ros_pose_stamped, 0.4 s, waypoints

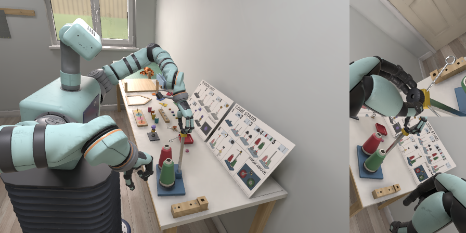R 331 -336 312, 0 0 -100, 69 72 0, 18, tips 13 18 104, 13 61 105, 5 37 62. L 472 -8 278, 0 0 -100, -58 82 0, 20, tips 12 -23 104, 20 -55 105, 5 -57 105. Base. Camera 377 -724 701, 7 89 -46, 100 -3 8
right_pose: {position: {x: 0.3308, y: -0.3364, z: 0.3118}, orientation: {x: -0.375, y: -0.927, z: -0.002, w: 0.002}}
right_gripper: {position: 0.0180}
right_thumb: {thumb_x: 0.0126, thumb_y: 0.0180, thumb_z: 0.1039}
right_index: {index_x: 0.0130, index_y: 0.0606, index_z: 0.1050}
right_middle: {middle_x: 0.0054, middle_y: 0.0366, middle_z: 0.0618}
left_pose: {position: {x: 0.4719, y: -0.0076, z: 0.2779}, orientation: {x: -0.304, y: 0.953, z: -0.001, w: 0.001}}
left_gripper: {position: 0.0201}
left_thumb: {thumb_x: 0.0115, thumb_y: -0.0232, thumb_z: 0.1041}
left_index: {index_x: 0.0203, index_y: -0.0551, index_z: 0.1050}
left_middle: {middle_x: 0.0055, middle_y: -0.0566, middle_z: 0.1053}
base: {forward: 0.0000, left: 0.0000, turn_left: 0.000}

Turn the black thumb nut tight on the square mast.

right_pose: {position: {x: 0.3306, y: -0.3363, z: 0.3119}, orientation: {x: -0.375, y: -0.927, z: -0.002, w: 0.002}}
right_gripper: {position: 0.0182}
right_thumb: {thumb_x: 0.0127, thumb_y: 0.0186, thumb_z: 0.1039}
right_index: {index_x: 0.0130, index_y: 0.0605, index_z: 0.1050}
right_middle: {middle_x: 0.0054, middle_y: 0.0369, middle_z: 0.0620}
left_pose: {position: {x: 0.4721, y: -0.0075, z: 0.2783}, orientation: {x: -0.307, y: 0.952, z: -0.001, w: 0.001}}
left_gripper: {position: 0.0281}
left_thumb: {thumb_x: 0.0112, thumb_y: -0.0186, thumb_z: 0.1044}
left_index: {index_x: 0.0203, index_y: -0.0582, index_z: 0.1050}
left_middle: {middle_x: 0.0055, middle_y: -0.0601, middle_z: 0.1055}
